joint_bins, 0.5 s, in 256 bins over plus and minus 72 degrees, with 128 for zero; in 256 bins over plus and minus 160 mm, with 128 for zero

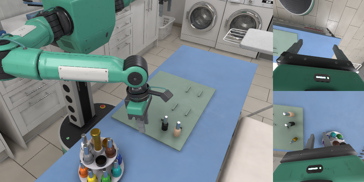R joints 106 57 -108 90 -84 78 17, 653 -396 203, 14 4 -99, 25 -97 0, 30. L joints 110 91 -81 133 110 -111 45, 338 422 310, 1 0 -100, 0 100 0, 110. Torso joints 612. Base. Camera 881 -823 721, -41 68 -61, 85 52 1

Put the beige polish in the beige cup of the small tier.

119 109 126 132 110 108 166 70 128 128 128 128 128 128 128 255 128 128 128 128
